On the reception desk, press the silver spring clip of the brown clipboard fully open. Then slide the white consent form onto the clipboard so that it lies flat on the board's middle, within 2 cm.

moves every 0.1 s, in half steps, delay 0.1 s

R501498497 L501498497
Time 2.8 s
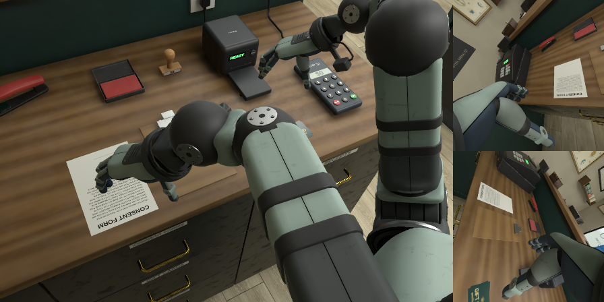C552 R542636406500600499405500530080t513490603i518589604m503590605r489590602e559563345 L479623328500600499595500470081t513510603i518411604m503411605r489410602e532567257

Rt506503501i500503499m500501500
Rt531522501i501508497m500508499r500503499
Rt549548489i503521488m500519496r499511496
Rt544570472i504527481m500530487r497524487
Rt512577460i504524481m500529483r496526483
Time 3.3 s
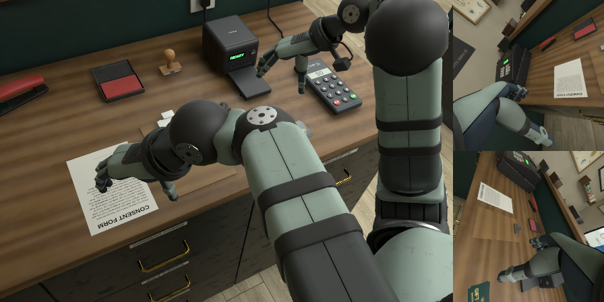C552 R542636406500600499405500530072t551517602i519602598m503602604r489596600e559563345 L479623328500600499595500470081t513510603i518411604m503411605r489410602e532567257

Rt490556467i502514486m500517489r497519486
Rt482531481i501503497m501508493r498508494
Rt489510495i499497503
Rt495496504i494479517m500480512r500492507
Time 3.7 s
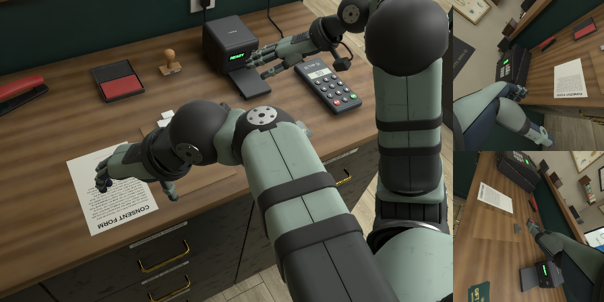C552 R542636406500600499405500530026t552583564i522618584m504625589r485620585e559563345 L479623328500600499595500470081t513510603i518411604m503411605r489410602e532567257

Rt493483510i492451523m499440514r502455517
Rt485470510i494433518m501416486r505423497
Rt475462501i497445507m502432462r506426465
Rt475467496i500468499m503467460r505456455
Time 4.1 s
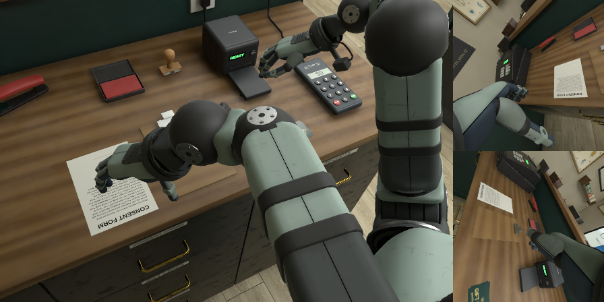C552 R542636406500600499405500530000t543571573i514577607m503570603r487577602e559563345 L479623328500600499595500470081t513510603i518411604m503411605r489410602e532567257

Rt482479494i500488498m501493479r502488469
Rt492491497i500495499
Rr500500496
R494502496t498498499i501495499m500500499 L501504496503502503500t500497501i500503501m500504500r500504500
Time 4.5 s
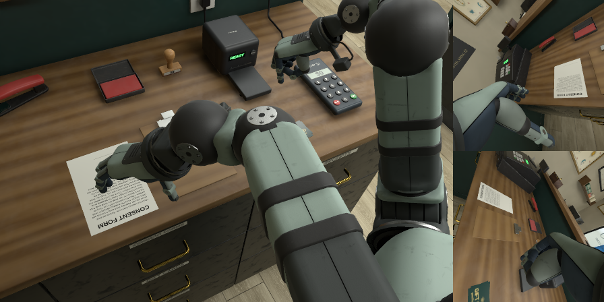C552 R542636406500600499405500530000t520539569i514545606m505537563r492534557e559563345 L479623328500600499595500470081t513510603i518411604m503411605r489410602e532567257

R481506494501500502500r500500499 L501512496506504506500t500493501i500507501m500507500r500507500
R459512493501500504500 L500524494512510511500t500490501i500510501m500510500r500510500
R436522493500498506500 L497538492520516514500t500489500i500511500m500511500r500511500
R420528490500498506500 L495546491523518517500t500489500i500510500m500511500r500511500
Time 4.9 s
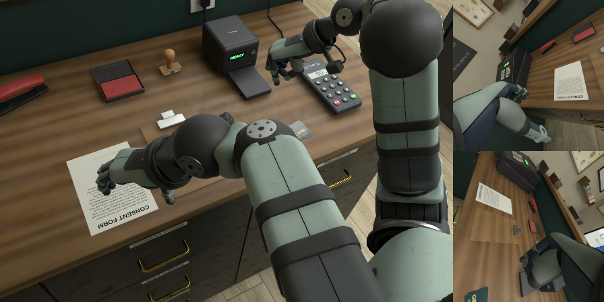C552 R538638406499600499405499530000t518538568i515541605m505537562r492534555e557564344 L479625328495600504594506466074t513504605i518418606m503417605r489417602e530566253

R416530490500498506500 L495548493524518521500t500489500i500511500m500512500r500511500
R416530490501498508500 L498548494526518520500t500489500i500511500m500512500r500511500
R416530491501500508500 L498548494526520520500t500488500i500511500m500512500r500512500
R414530490501500508500e453532498 L498546494524520521500t500495500i500501500m500501500r500506500
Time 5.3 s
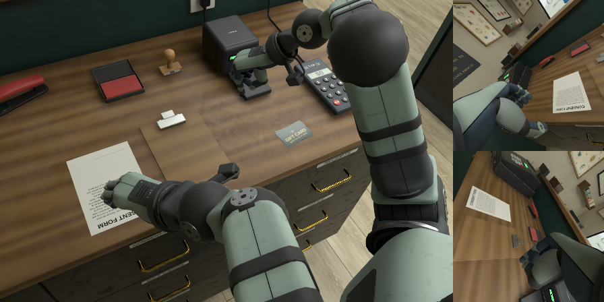C552 R519645404494600499404495528000t518537568i515541605m505537562r492534555e549569345 L477636327484596524586526456048t513491605i518431606m503431605r490430602e522566244

R414532490503498508500 L497548492524520521500t501486498i500507499m500503499r500505500
R414532490503498508500 L496550495526520520500t500501500i500503500m500502500r500501500
R414530490501498508500 L496550495526520520500t500499500i500504500m500505500r500502500
R424526489501498508500 L498544494523518517500t500496500i500503500m500502500
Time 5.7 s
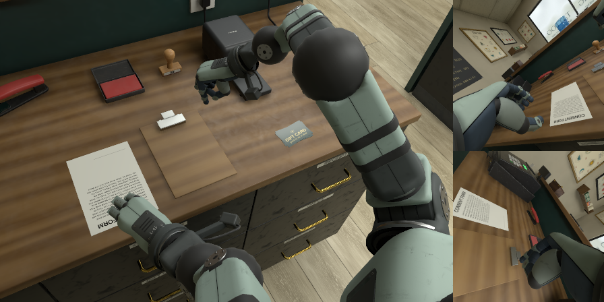C552 R500652403489599500404490527000t518537568i515540605m505537562r492534555e539575344 L476647327475586545573547451030t513480604i518439605m503436605r490438602e512571241

R437522490500500506500 L499536496520516514500t501483496i500509498m500504499e434558475
R444518492500500506500 L501530496518514515500t500498500i500501500m500501500e432568471
R449518493 L501530496517512513500t499505500i500498500e437574478
R451518494501498504500 L499528498517512511500t499510502i500495501e447574493
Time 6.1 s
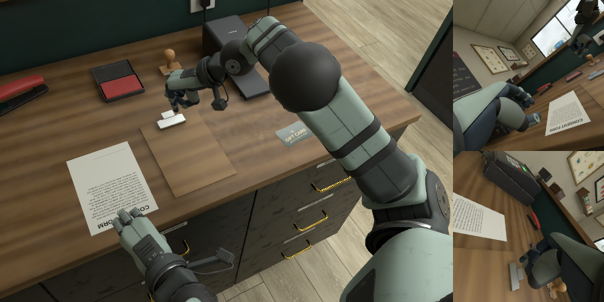C552 R482658401484599499405485527000t518537568i515540605m505537562r492534555e532582345 L476656327472573562560564452019t513474603i518444605m503440605r490439602e495588235

R453516493502498506500 L497524499515512514500m500499500e454578508
R451516494 L499522498515514514500e456588507
R438522492500500506500 L499532498521516516500e454616508
R425528491501500508500 L497542497526518520500e456638501
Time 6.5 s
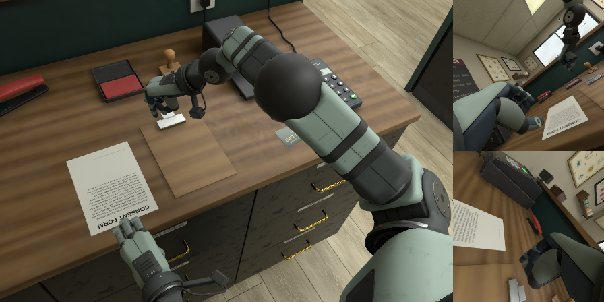C552 R473662401482598500405482526000t518537568i515540605m505537562r492534555e529586345 L475661327471565570552572454030t512482604i518440605m503439605r490439602e488600236

R416532491501498508500 L494548496529520522500e469648485
R414530490500498506500 L496548495529522522500e483638476
R416530490501500508500 L499548496527522522500e498628477
R418530491503500508500 L499548496527520522500e510622481
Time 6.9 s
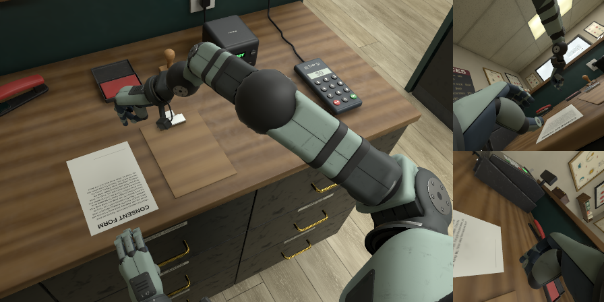C552 R454669399477597499406478525000t518537568i515540605m505537562r492534555e524595348 L473671327474547584536586463030t512482605i518440605m503439605r490439602e481630233

R432534492502498506500 L496548499526520520500e520612495
R447536493500498506500 L492550503524518519500e528606507
R469540496 L492548513521516518500e538604523
R489540500 L488544521518514515500e547600536
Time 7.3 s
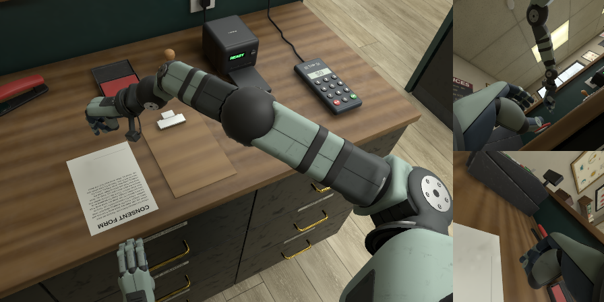C552 R438676398473596500407473524000t518537568i515540605m505537562r492534555e520607351 L472682327481525595517596478030t512482605i518440605m503439605r490439602e485654232

R500530500 L488532521512512511500e546580539
R504520499 L493522515508506506500e539558533
R503508497 L496510506503502503500e524532521
L500502500e509512507
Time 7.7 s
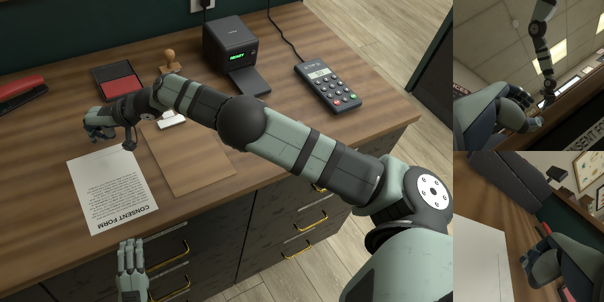C552 R436683398472596500407473524000t518537568i515540605m505537562r492534555e518613353 L470689332488513598507599487030t512482605i518440605m503439605r490439602e494671239

hold
hold
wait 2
R503496497
L503494497
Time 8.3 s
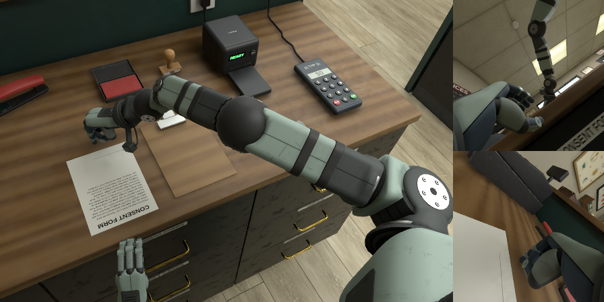C552 R436684398472596500407473524000t518537568i515540605m505537562r492534555e518613353 L469690332488513598507599487030t512482605i518440605m503439605r490439602e495672239

R503496497
hold
hold
R504498499
R504502499
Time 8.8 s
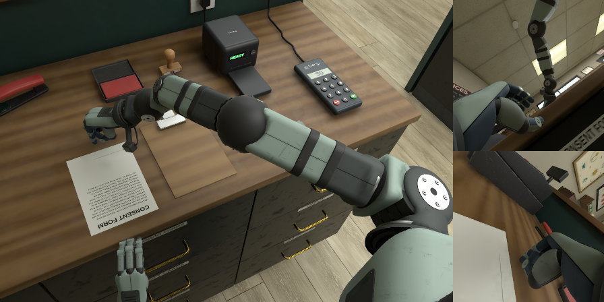C552 R436684398472596500407473524000t518537568i515540605m505537562r492534555e518612353 L470689332488513598507599487030t512482605i518440605m503439605r490439602e494672239

R503506497
R501508497
R501508497
R504508499
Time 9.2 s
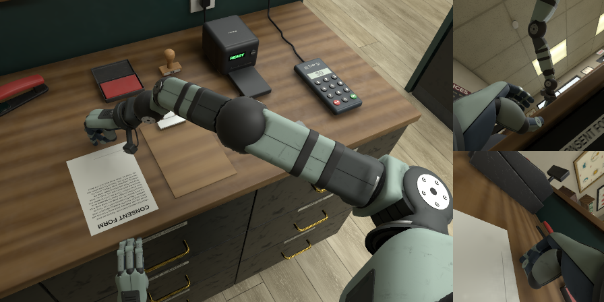C552 R436685398472596500407473524000t518537568i515540605m505537562r492534555e518613353 L470689332488513598507599487030t512482605i518440605m503439605r490439602e494672239

R504508499
R503498497i500499500
R502498499
Ri499499500
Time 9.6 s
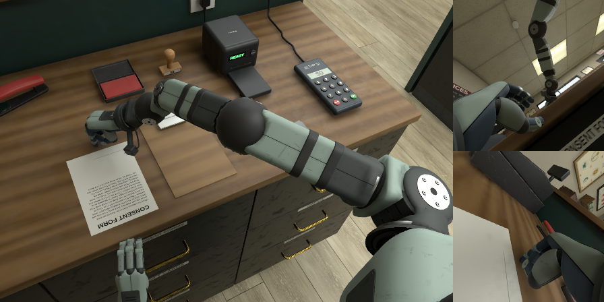C552 R436686398472596500407473524000t518537568i515540605m505537562r492534555e518614353 L470689332488513598506599487030t512482605i518440605m503439605r490439602e494672239

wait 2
R503498497i500501500
hold
R503500497
R502502495i499502501
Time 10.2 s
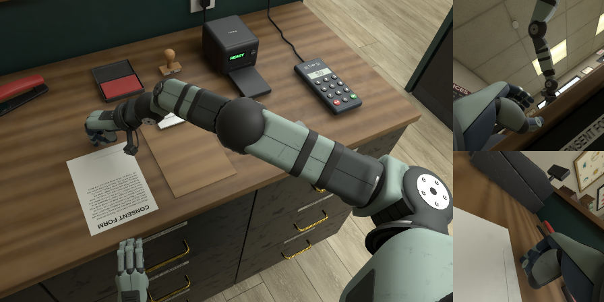C552 R436686398472596500407473524000t518537568i514540604m505537562r492534555e518614353 L470689332488513598507599487030t512482605i518440605m503439605r490439602e494672239

R504504488i499503501
R509506478i500502501
R516506467i500497499
R520504461
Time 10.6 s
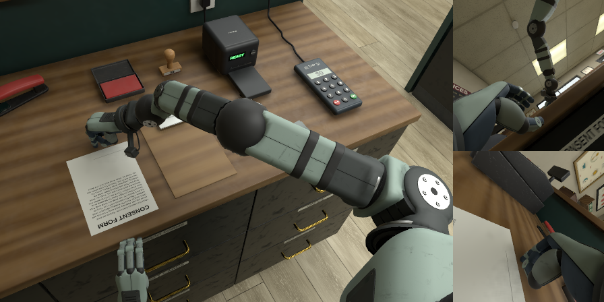C552 R437686396471596500407472524000t518537568i514543606m505537562r492534555e518613351 L470689332488513598506599487030t512482605i518440605m503439605r490439602e494672239

R523504458
R523504458i501495498
R523504458i501494498
R523504458
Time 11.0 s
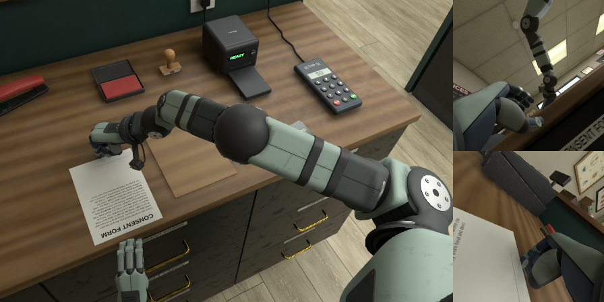C552 R441686388471596500407472524000t518537568i514542605m505537562r492534555e517608343 L470689332488513598506599487030t512482605i518440605m503439605r490439602e494672239

R524506460i500497499e505480477
R522506460i501496499e509476488
R520506465e509478495
R517506471e507484495
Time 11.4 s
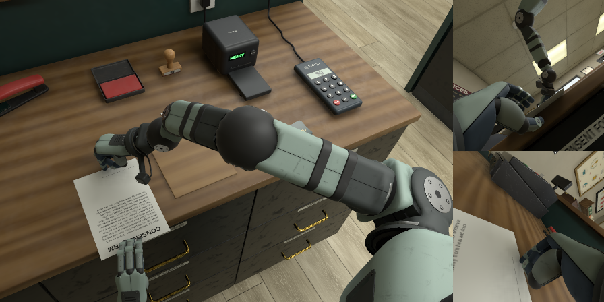C552 R446686379471596500407472524000t518537568i514540605m505537562r492534555e519601337 L470689332488513598506599487030t512482605i518440605m503439605r490439602e494672239

R512504481i500497499e503494497
Re499502498
hold
Ri500499500
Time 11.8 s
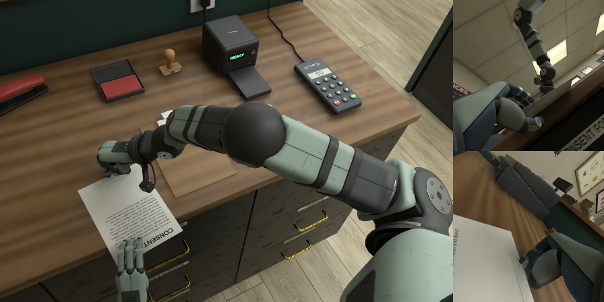C552 R447686376471596500407472524000t518537568i515538604m505537562r492534555e520599336 L470689332488513598506599487030t512482605i518440605m503439605r490439602e494672239

Lt500499500
R504498499 L510498503500496500500t500495500i500504500m500503500r500504500
R503488501500502500500e506492511 L520496510500490500500t500494500i500505500m500504500r500505500e500502494
R510472516e515476524 L527494516500484500500i500505500m500504500r500505500e503506490
R524458532501506502500i500501500e520468527 L529492517500484500500t500495500i500505500m500504500r500505500e506510494
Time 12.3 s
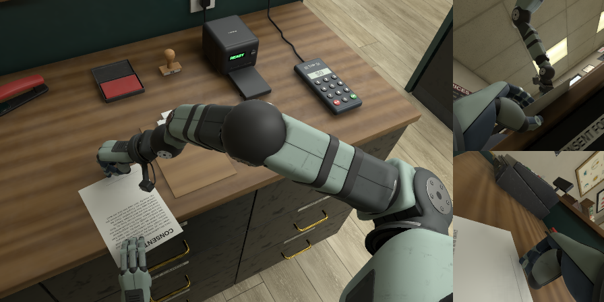C552 R447685376472596500407473524000t518537568i515538604m505537562r492534555e520598337 L471689333484513598507599488024t512479605i518443605m503441605r490441602e494672238

R539460550501510502500e519472525 L524492513500488500500t500496500i500505500m500504500r500505500e506510498
R551468565501512504500 Lt500496500i500505500m500504500r500505500
R556478574501514504500 Lt500496500i500505500m500505500r500505500
R557488577501518504500i500501500 Lt500495500i500505500m500505500r500505500
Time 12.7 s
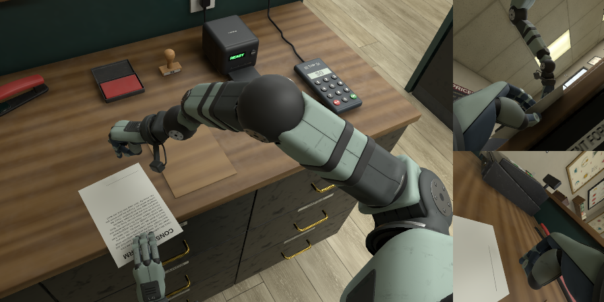C552 R457677388470595503410470531000t518537568i515537604m505537562r492534555e526590345 L475688335476514596508599488013t513473605i518449605m503447605r490448602e495673237

R558492579501520504500 Lt500495500i500506500m500505500r500505500
R560494579501518504500 Lt500495500i500506500m500505500r500505500
R556496575503518503500i500501500 Lt500495500i500506500m500505500r500505500
R553500572501516504500 Lt500495500m500505500r500505500
